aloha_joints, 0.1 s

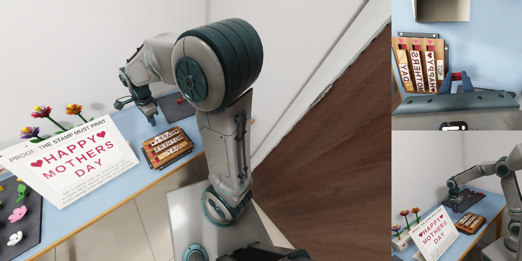R joints -26 11 3 108 0 60 -86, 443 209 80, 0 0 -100, 90 43 0, 23. Torso joints 328. Camera -4 129 532, 59 -18 -79, -28 -96 0
[-0.460, 0.200, 0.045, 1.885, -0.008, 1.055, -1.504, 0.21, 0.328]

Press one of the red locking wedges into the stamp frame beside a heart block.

[-0.531, 0.116, 0.082, 1.994, 0.000, 1.035, -1.320, 0.00, 0.328]
